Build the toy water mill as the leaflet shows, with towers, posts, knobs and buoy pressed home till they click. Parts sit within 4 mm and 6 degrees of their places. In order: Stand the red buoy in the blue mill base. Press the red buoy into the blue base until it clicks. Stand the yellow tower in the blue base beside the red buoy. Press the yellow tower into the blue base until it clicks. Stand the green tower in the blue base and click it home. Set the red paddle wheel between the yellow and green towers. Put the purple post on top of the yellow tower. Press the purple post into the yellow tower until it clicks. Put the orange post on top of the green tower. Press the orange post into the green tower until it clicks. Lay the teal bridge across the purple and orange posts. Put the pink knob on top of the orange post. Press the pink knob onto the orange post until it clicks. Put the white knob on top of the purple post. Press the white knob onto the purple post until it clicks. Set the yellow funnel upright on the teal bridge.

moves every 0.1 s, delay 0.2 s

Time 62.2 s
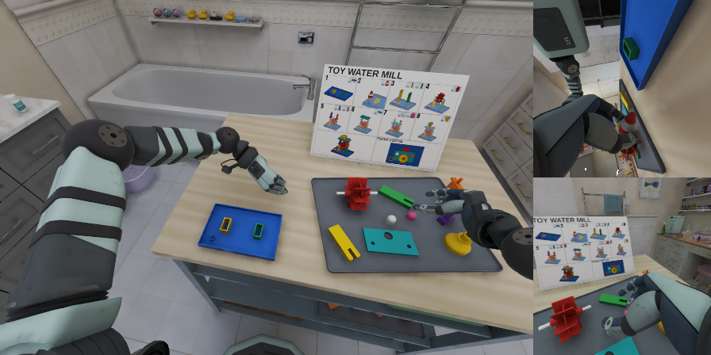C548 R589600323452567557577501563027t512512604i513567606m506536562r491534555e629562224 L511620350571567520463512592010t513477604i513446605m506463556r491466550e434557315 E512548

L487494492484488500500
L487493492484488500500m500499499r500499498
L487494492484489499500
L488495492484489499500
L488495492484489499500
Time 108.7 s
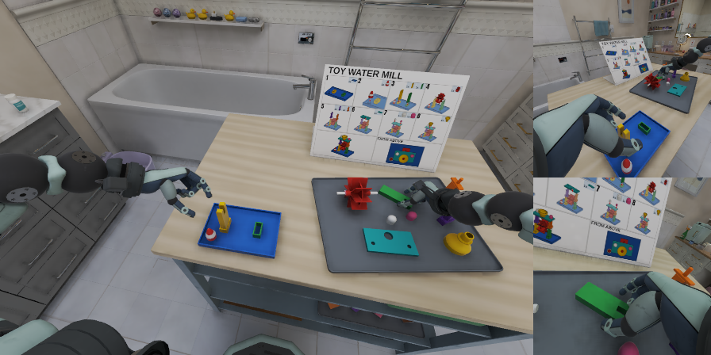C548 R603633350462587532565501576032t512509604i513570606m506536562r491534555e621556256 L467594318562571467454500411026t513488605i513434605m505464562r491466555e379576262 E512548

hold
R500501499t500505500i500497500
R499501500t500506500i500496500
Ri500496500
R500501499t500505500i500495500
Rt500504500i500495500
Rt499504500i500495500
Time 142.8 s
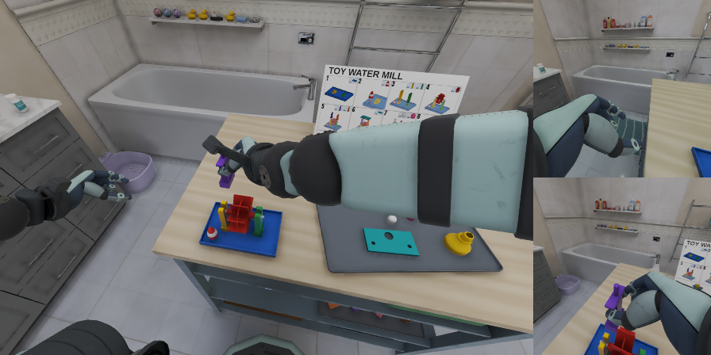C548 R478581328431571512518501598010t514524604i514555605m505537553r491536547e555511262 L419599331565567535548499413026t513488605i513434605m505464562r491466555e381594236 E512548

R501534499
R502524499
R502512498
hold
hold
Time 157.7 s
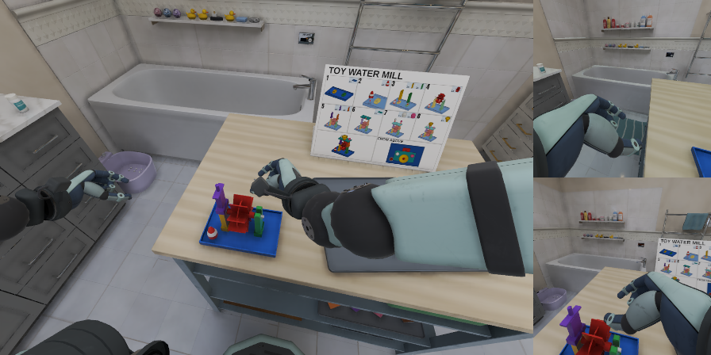C548 R504586325432566533537492593019t513517604i513561605m505536562r491534556e569510259 L420599331565567535548499412026t513488605i513434605m505464562r491466555e381594237 E512548

R557509506498516501500 L533494496496515507500
R557509506499516501500 L537493496496517507500
R556509506499515501500 L539493496496517508500
R556510506498515500500 L539493496495517508500
R557510506498516500500 L539492496495518508500
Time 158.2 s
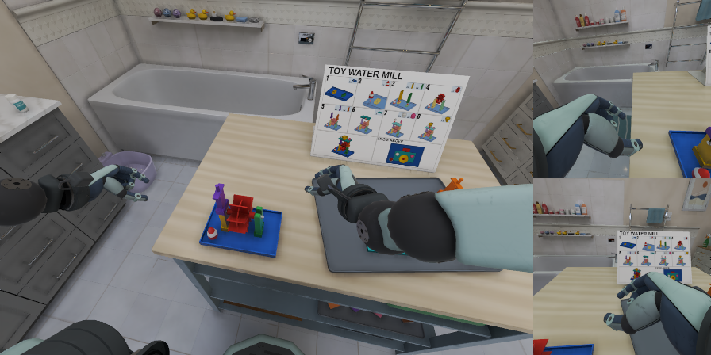C548 R534592330443566549561495579019t513517604i513561605m505536562r491534556e581512256 L435597330563576514525497403026t513488605i513434605m505464562r491466555e379583250 E512548

R557509506499516501500 L539493496496518508500
R556509506499515501500e526513497 L539493496496517508500
R556509506499515501500e525514497 L540493496496517508500
R556509506499515500500e520513497 L539493496495517507500
R556510506498515500500e517512498 L536494496496516507500
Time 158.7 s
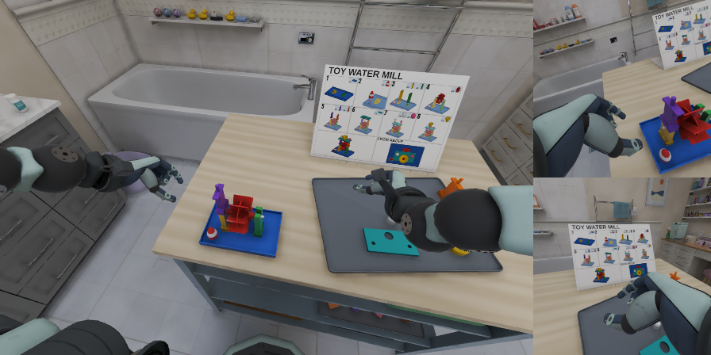C548 R563597334457567560580498559019t513517604i513561605m505536563r491534556e594518254 L455594327551585489495490401026t513488605i513434605m505464562r491466555e382567270 E512548

R555509506498516501500e516512499 L532494497496514506500
R555509506499516501500e514512501 L525496497497511505500
R555509506499515500500 L518497497498508503500
R555509506499515500500 L509498498
R555508506499515501500
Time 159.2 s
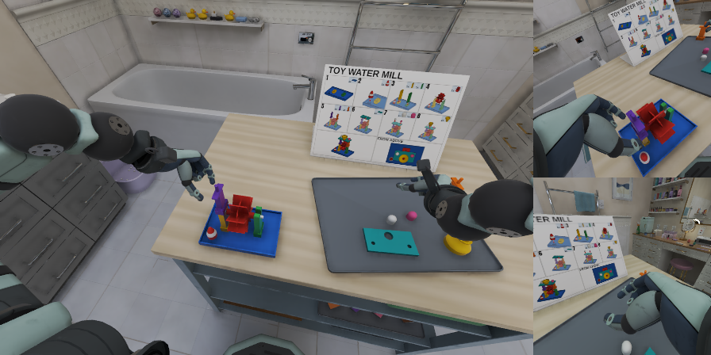C548 R592602338475569568594500535019t513517604i513561605m505536563r491534556e602524252 L471591326536589471472481406026t513488605i513434605m505464562r491466555e391555284 E512548

R555508507498515501500e504509510 L499500499500500500500
R554508507498515501500e501509514
R550508507499514500500
R545507505499513500500
R536505503499510500500 L500499498
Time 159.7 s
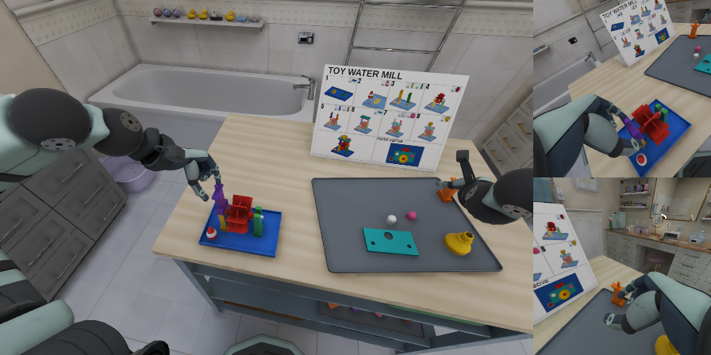C548 R622608343492571570600502508019t513517604i513561605m505536563r491534556e605529257 L472591326535589470470481407026t513488605i513434605m505464562r491466555e392555284 E512548

R525503502500507500500
R512501500500504500500
hold
hold
hold
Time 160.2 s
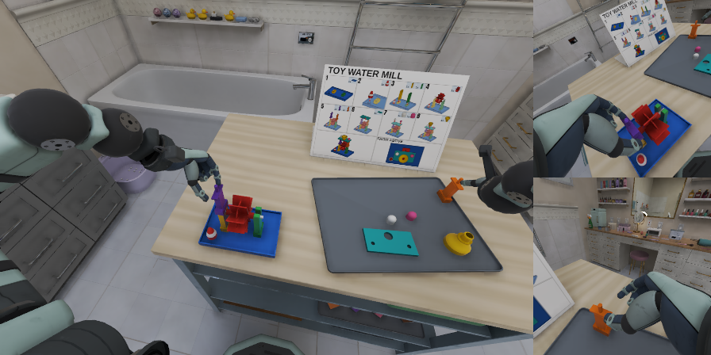C548 R636610345502572570600503495019t513517604i513561605m505536563r491534556e605532260 L472591325535589470470481407026t513488605i513434605m505464562r491466555e391555284 E512548

hold
hold
hold
R499499499
hold
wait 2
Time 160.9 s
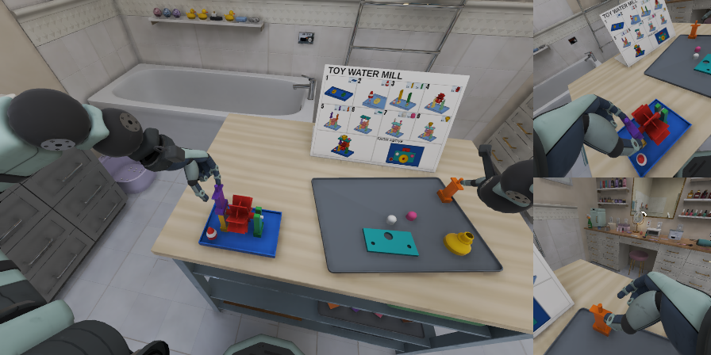C548 R636610345502572570600503495019t513517604i513561605m505536563r491534556e605532260 L472591325535589470470481407026t513488605i513434605m505464562r491466555e392555284 E512548

L500501499
L499503499
L498507498
L497509498
L497510498
L497513497
L497513497i498498501
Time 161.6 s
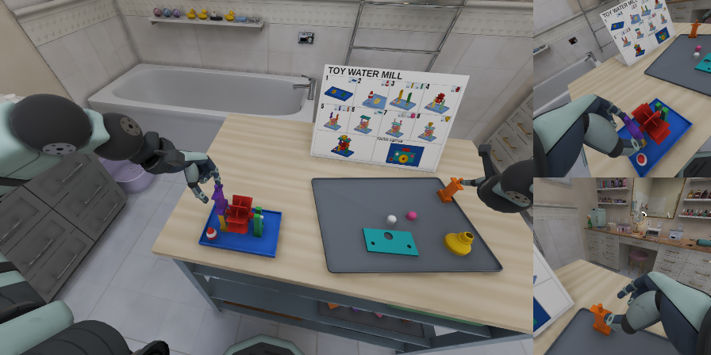C548 R636610345502572570600503495019t513517604i513561605m505536563r491534556e605532260 L472593326536589472470482406026t513488605i514435605m505464562r491466555e390557283 E512548

R499500500 Li498497501
Li497496502
hold
Li497495502
Li497496501
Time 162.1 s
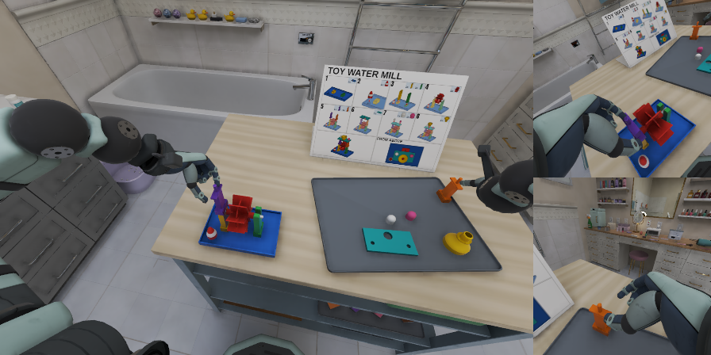C548 R636610345502572570600503495019t513517604i513561605m505536563r491534556e605532261 L471593327537589473470485406025t513488605i514436605m505464562r491466555e390558283 E512548

L499513495i496496500
L499514495
L499514494
L499514493
L500515493
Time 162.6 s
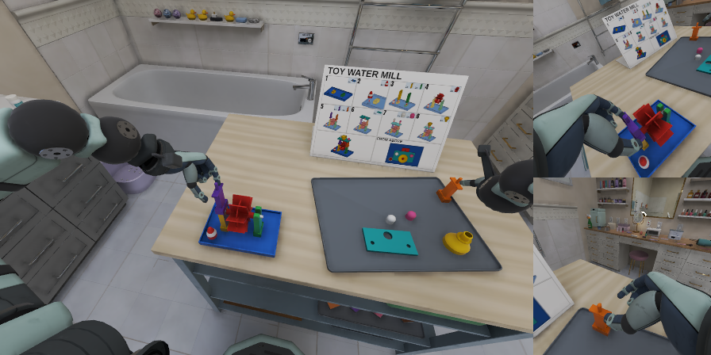C548 R636610345502572570600503495019t513517604i513561605m505536563r491534556e605532261 L471593327537589474470485406027t513488605i513433606m505464562r491466555e389558283 E512548

Li497500500
hold
Li497503500
hold
Lt500499500i498501500
L498515494i500501500
Lt501490498i501510499m500500499r500500499
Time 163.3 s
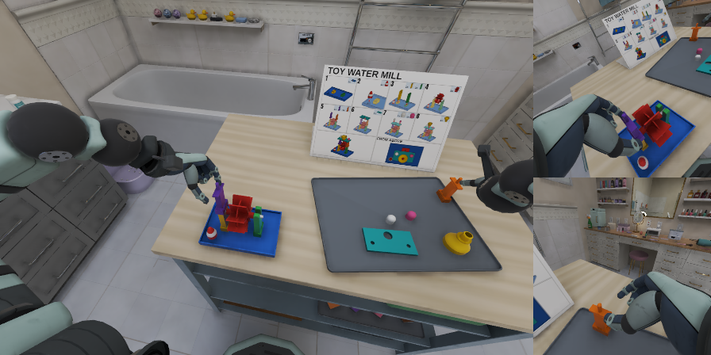C548 R636610345502572570600503495019t513517604i513561605m505536563r491534556e605532261 L472593326537589475470486406028t513488605i512431605m505464562r491466555e389558283 E512548

Lt502477495i502523496m500500497r500500497
Lt503466489i503535490
Lt499508501i498496502m500500501r500500501
Li495480505
L499506494t499527505i491471506
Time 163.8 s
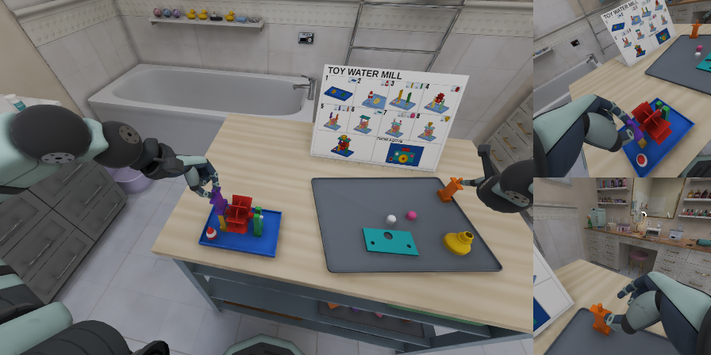C548 R636610345502572570600503495019t513517604i513561605m505536563r491534556e605532260 L471595325536589472470483406000t513465600i520456600m505464560r491466553e389558282 E512548

Lt500513501i492470504
Lt500504500i492472502
Lt500499500i492473501
Li493474500
Li494477498
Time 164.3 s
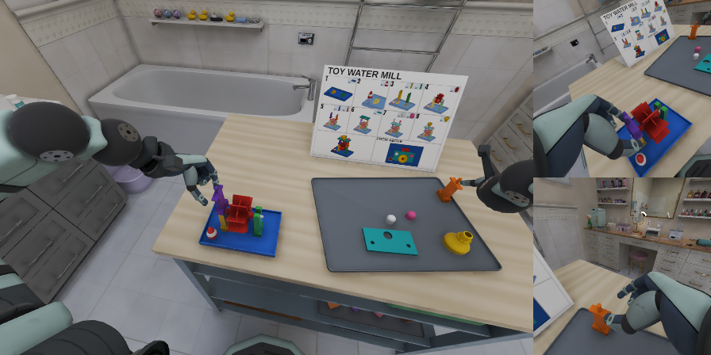C548 R636610345502572570600503495019t513517604i513561605m505536563r491534556e605532261 L472593325537589473470484406025t513488604i512438605m505464562r491466555e389557283 E512548

Lt500499500
Li496484498
R499502503 L498515499t500503500i496482497
R499509508498499499500 L499510501497500502500t500503500i497483497
R500516513496499498500 L500504503498500501500i497483497
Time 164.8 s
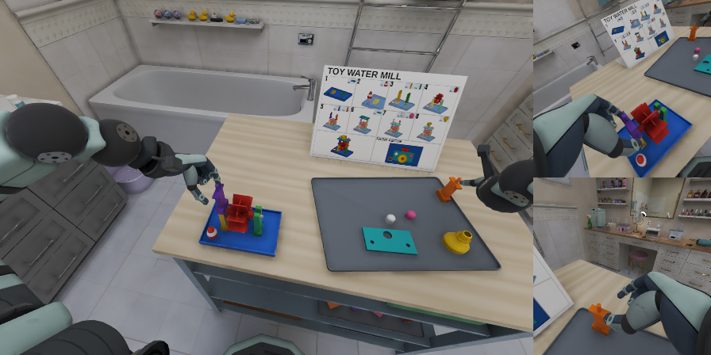C548 R636610346502572570600503495019t513517604i513561605m505536563r491534556e605533262 L472593325537589474469486406028t513487604i511430606m505464562r491466555e389558284 E512548

R500519515496499498500 L500498504i497484497
R500518515 L500492504498499500500i498486498
R500515512 L498484504i499495499
R500510508500500500500 L493475501500499499500i503512502
R500504502 L482478501501495497500i503516502
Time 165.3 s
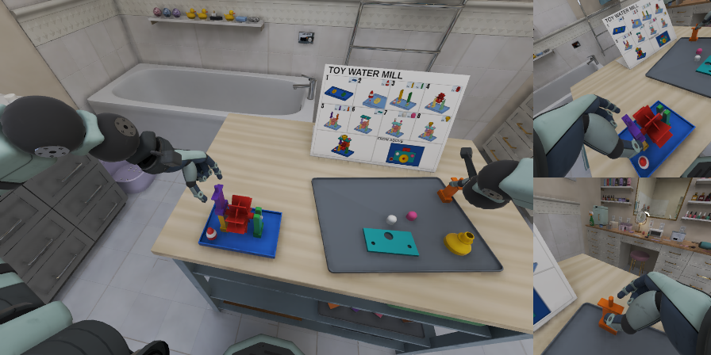C548 R636619351503575566600500496019t513517604i513561605m505536563r491534556e603538269 L472589326537589473470485406038t512490604i509414603m505464562r491466555e390555282 E512548

L472488502502489495500i503513501
R499500499 L466500502503485494500i501507500
L464508501504484493500
L464513501504484493500
L464513501504484493500
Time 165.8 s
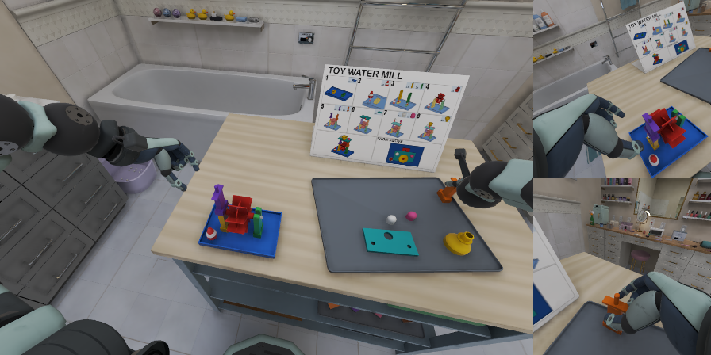C548 R636620353503575566600500496019t513517604i513561605m505536563r491534556e602540271 L458585328549586486487491401030t513490604i512431605m505464562r491466555e383563272 E512548

L465512501503484493500
L465512501503484493500
L465512501504483493500
L465513501504483493500
L466512501504484493500e500526466
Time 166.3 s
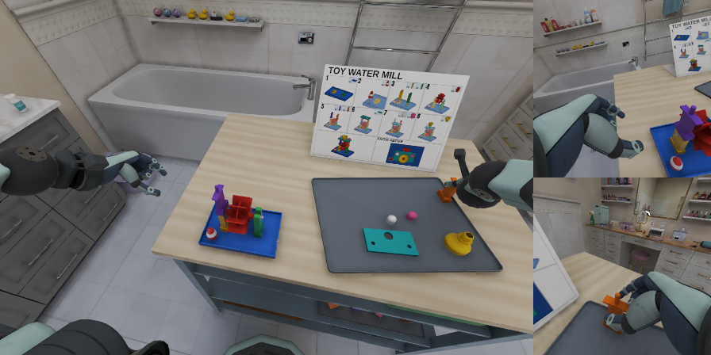C548 R636620353503575566600500496019t513517604i513561605m505536563r491534556e603540271 L439592329561579508516497401030t513490604i512431605m505464562r491466555e378581255 E512548

L466512501503484493500
L469511500503485494500
L473509500503487494500
L480507500503490495500
L486505500502493497500
